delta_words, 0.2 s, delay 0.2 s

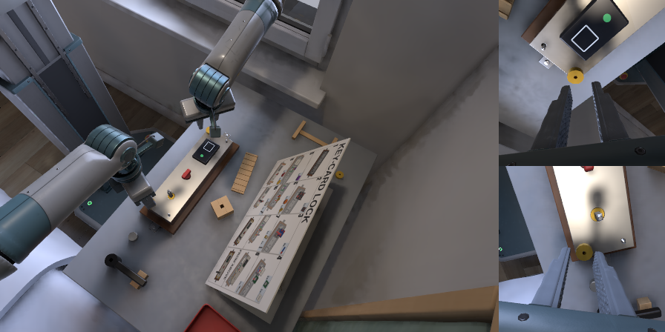R -231 758 286, 0 100 0, 59 0 -81, 32. L -89 746 521, -12 95 30, -93 0 -37, 28. Base. Camera 852, 5 89 45, 100 -5 0

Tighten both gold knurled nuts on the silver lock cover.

R right 0 tipaway 0 L down 2 near 1 tipnear 6 ccw 53 tipright 6 open 3 B500500500
